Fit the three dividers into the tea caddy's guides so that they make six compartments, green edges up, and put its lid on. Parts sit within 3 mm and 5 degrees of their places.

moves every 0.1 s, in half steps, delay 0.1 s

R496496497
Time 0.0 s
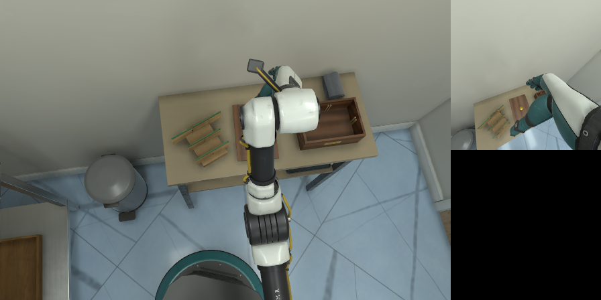C572 R525685344457589518557510582096t515488623i521606624m504606625r487607622l472604602e527706270

hold
Ri501500500r500489501l500498501
Ri502500500m501500500r500458494l502476507
Ri502500500m502500500r502437467l506446496
Rm502500500r503450448l507439468
Rl505462455
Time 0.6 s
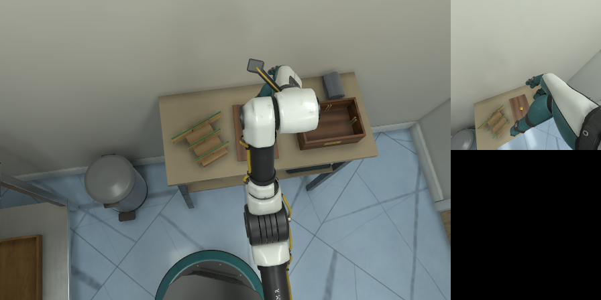C572 R525684344457588518557511582096t515488623i523605624m505606625r488562613l474576609e527706270

Rl501489465
Rl500500486
Rt500501500i500499500m500499500r500501495l500501494
R496494497t500512501i500485501m500488500
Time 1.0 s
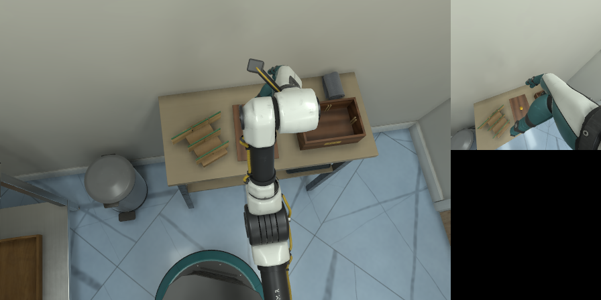C572 R525684344457589518557511582096t515488623i523606624m506606625r490539571l478538563e527706270

R496488497
R498488498t500514501i501487500m500488500r500500499
R498492498t500512500i501489500m500488500
Rt500513500i500488500m500488500
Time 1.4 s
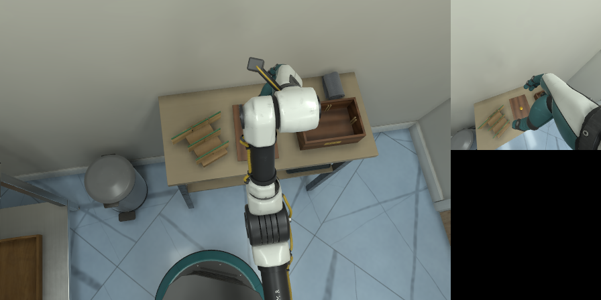C572 R525683344457589518557511582077t515500624i523590625m506594625r490540566l479539560e528704270

Rt500513500i500488500m500488500
Rt500512500i500488500m500488500
Rt500510500i500488500m500488500
Rt500509500i500488500m500488500
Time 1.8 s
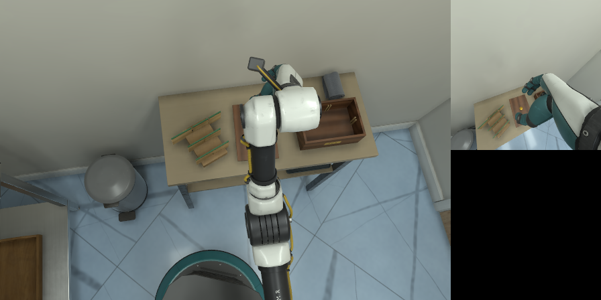C572 R525683344457589518557511582046t515516625i524575625m506579625r490540566l479539560e528704270

R495494497t500509500i500495500m500488500
R493494496t500509500i500495500m500495500
Rt500504500m500496500
Rt500500499i500499500
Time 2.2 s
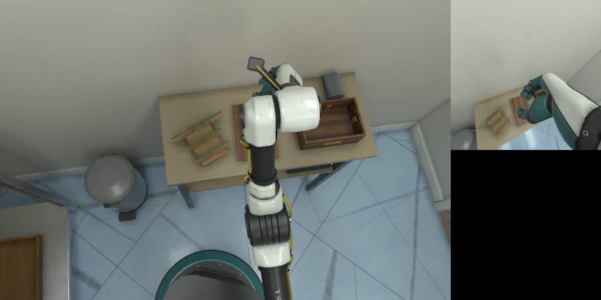C572 R525683344457588518557511582022t515527625i524565626m506565626r490540566l479539560e528704270

Rt500504499i499497499m500496499r500500499l500501499
Rt500501500i500499500m500499500r500500499
Rt500506499i500497499m500498499r500500499
Rt500500501i500501500m500501500r500500501l501500501 B500499503
Rr500500501 B500498510
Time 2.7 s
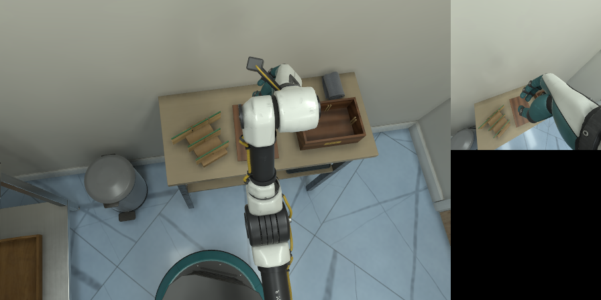C572 R524683343457589518557511582015t515531624i524561625m506562625r490540565l478540559e527704270

B499496520
B499495529
R497496495 B499493538
B499491545
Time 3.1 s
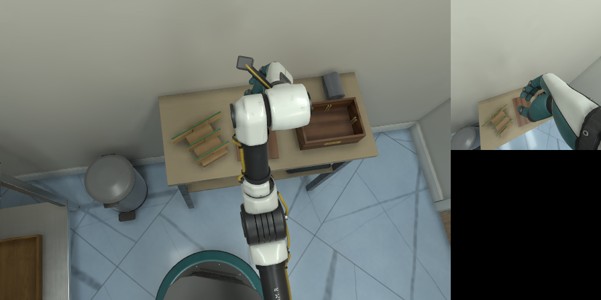C572 R518683344456589516552511585017t515531625i523562625m506563625r490540566l479539560e525704271

B499490554
B499489561
B499487568
B499486573
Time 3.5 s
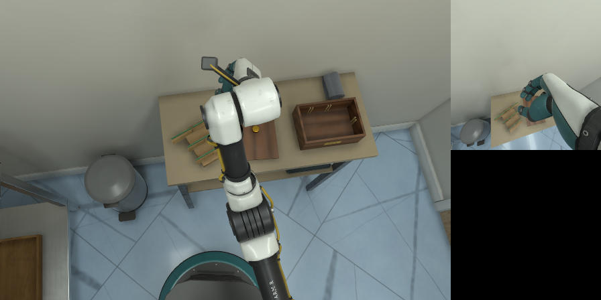C572 R499683345454588509539511591017t515531625i523562625m506563625r490540566l479539560e517704273

B499485578
B499484582
B499484585
B499484586
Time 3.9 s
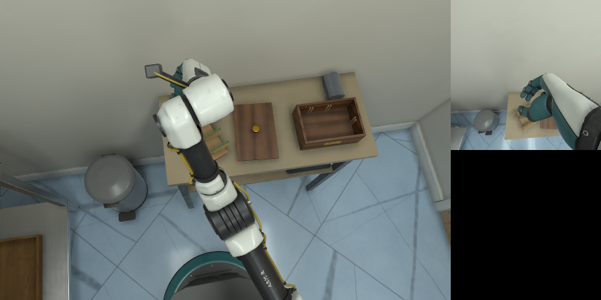C572 R472683341454589499519511598017t515531625i523562625m506563625r490540566l479539560e505704275

B499483587
B499483587
B499483587
B499484584
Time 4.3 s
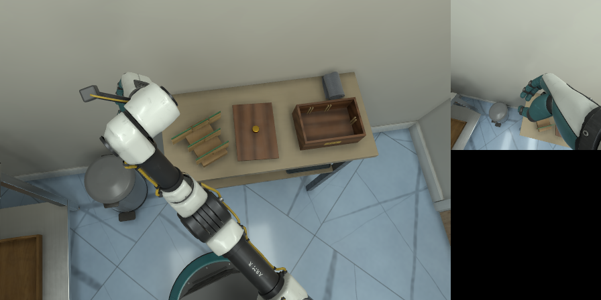C572 R443683330455589488494511599017t515531625i523562625m506563625r490540566l479539560e491704274

B499485581
B499486577
B499486572
B499487566
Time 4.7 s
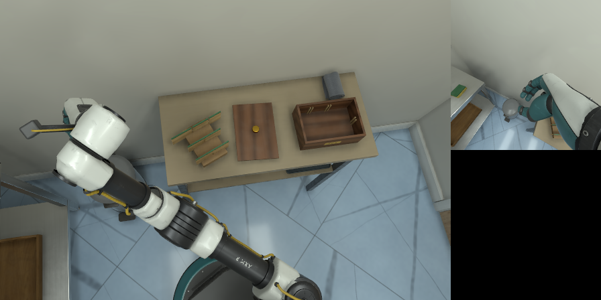C572 R419683313459589478471511595017t515531625i523562625m506563625r490540566l479539560e478704269

B499489560
B499490552
B499492543
B499493535
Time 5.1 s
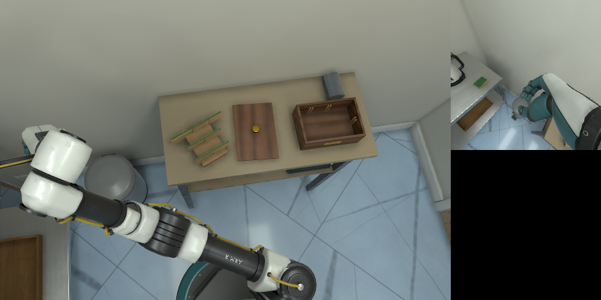C572 R404683297464589471455511589017t515531625i523562625m506563625r490540566l479539560e470704264

B499495527
B500497518
B500499508
hold
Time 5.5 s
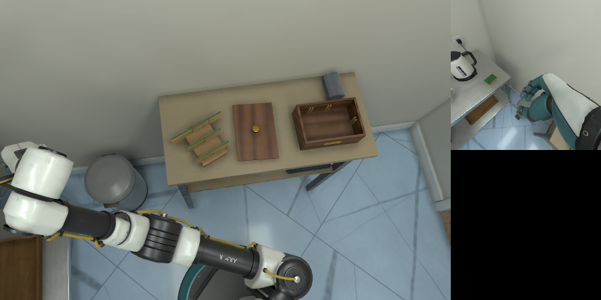C572 R398683288466589468448510585017t515531625i523562625m506563625r490540566l479539560e466704261

hold
hold
hold
hold
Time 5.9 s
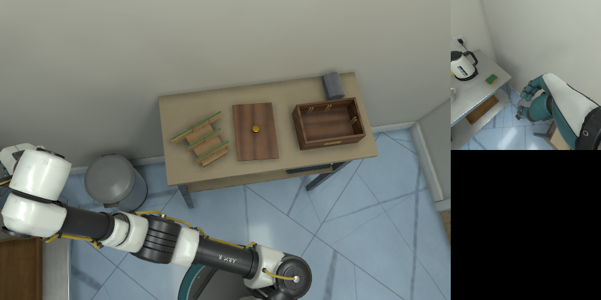C572 R397683288466589468448510585017t515531625i523562625m506563625r490540566l479539560e466704261

R500508518502500498500
R499520543505498495500
R500534571510498492500
R504544589512496492500
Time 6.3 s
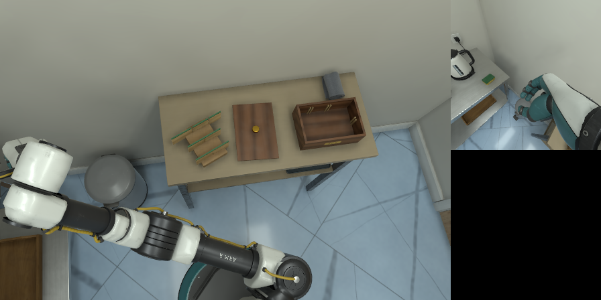C572 R397686294468590470447510584017t515531625i523562625m506563625r490540566l479539560e466704263

R511554596512496490500
R517558593515498487500
R525562587517498485500
R531568580520498484500
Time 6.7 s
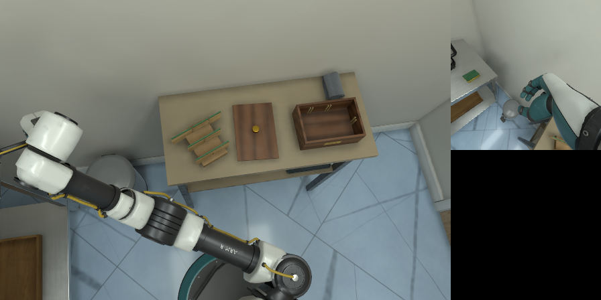C572 R400697313476595478446507584017t515531625i523562625m506563625r490540566l479539560e468708271

R538574571521500480500
R542578564521502478500
R550580555521502476500
R555580552521502476500
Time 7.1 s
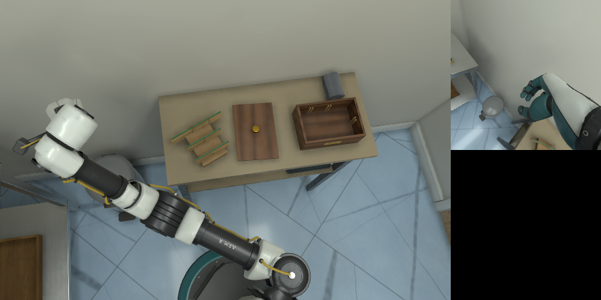C572 R408713329490599491447502585017t515531625i523562625m506563625r490540566l479539560e468719277

R561578551519500475500
R563576550517500475500
R570576547517500475500
R573574542517500475500
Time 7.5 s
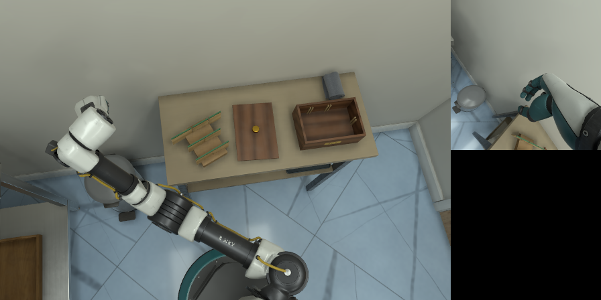C572 R421729340506600503447500585017t515531625i523562625m506563625r490540566l479539560e470735280

R578572537515500475500
R583572535515502475500
R583570531515502475500
R584572528515502475500
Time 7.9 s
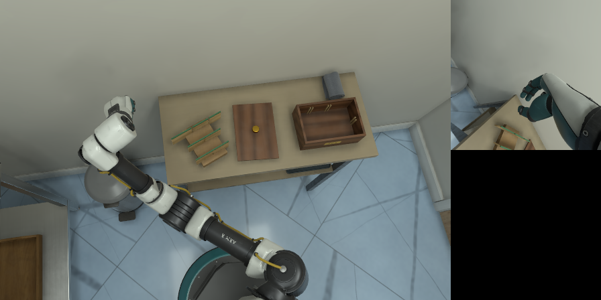C572 R437744348523596514448500585017t515531625i523562625m506563625r490540566l479539560e475752282

R584572528515500475500
R584572528515500475500
R584572530515500475500
R586572528515500475500
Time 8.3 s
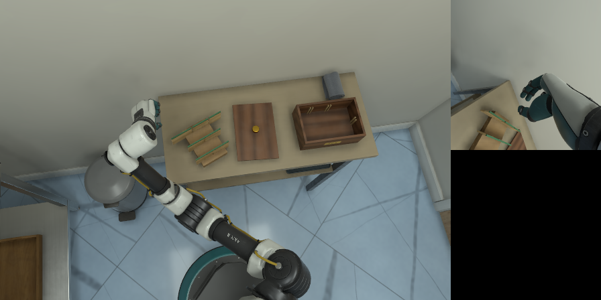C572 R455759355539589524448500585017t515531625i523562625m506563625r490540566l479539560e484768283

R586568528516500473500
R588566526516500473500
R583564521515500475500
R574564515515500479500
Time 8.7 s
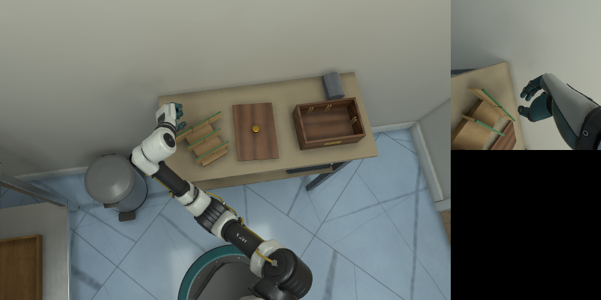C572 R472772361554578533448500585017t515531625i523562625m506563625r490540566l479539560e497783283

R549558508509500486500
R522548502504500493500
R504528499
hold
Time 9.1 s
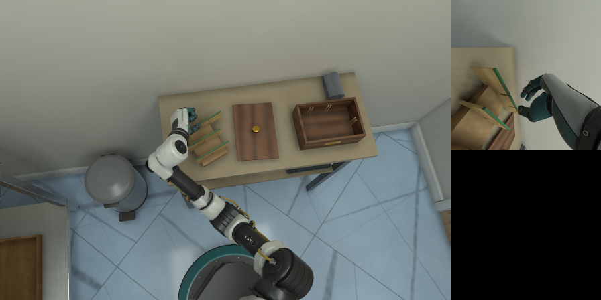C572 R481784364560571537448500585017t515531625i523562625m506563625r490540566l479539560e509793281

hold
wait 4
R500494498
hold
hold
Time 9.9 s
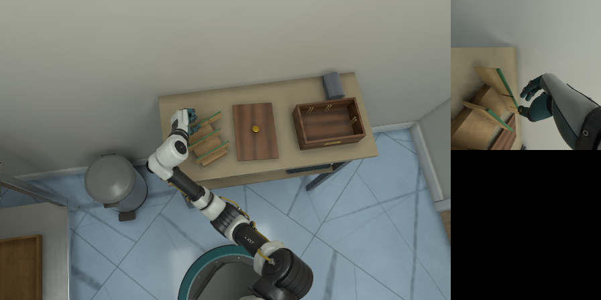C572 R481784364560571537448500585017t515531625i523562625m506563625r490540566l479539560e510793280

hold
R500512498
R503528496
R503538496
R503534496
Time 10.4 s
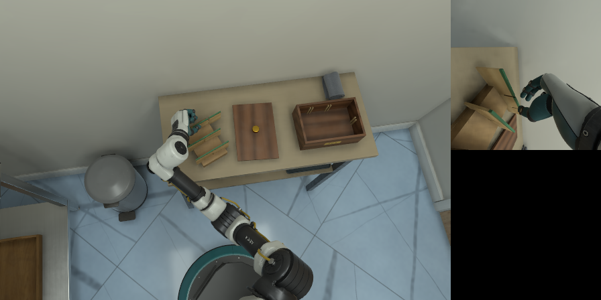C572 R481787364560571537448500585017t515531625i523562625m506563625r490540566l479539560e511794280

R500528498
R501522496
hold
R501502496
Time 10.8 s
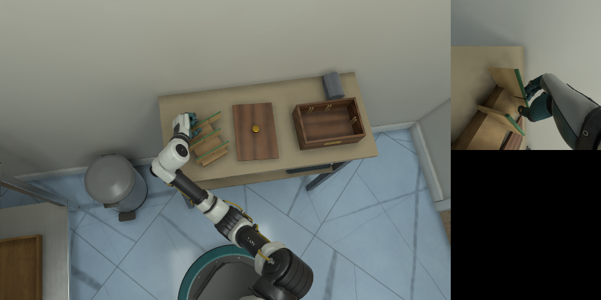C572 R481794364560571537448500585017t515531625i523562625m506563625r490540566l479539560e513796278

hold
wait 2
Rt499504500i499498500m499498500
Rt499506499m499496498
Rt500506499i499498500m499496498
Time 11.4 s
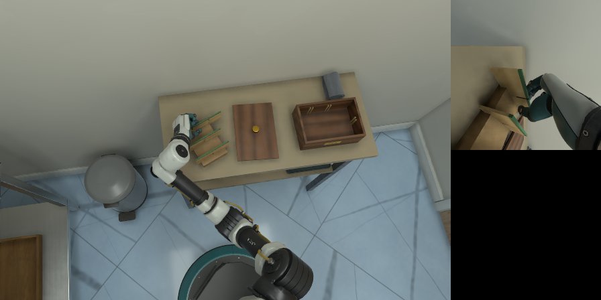C572 R481794363560571537448500585016t515531625i523562625m506562625r490540566l479539560e514797277

Rt501507498i499497499m499496498
Rt501506499i499497499m499497499
Rt501505499i499497499m499497499
Rt501504500i500497500m500497500
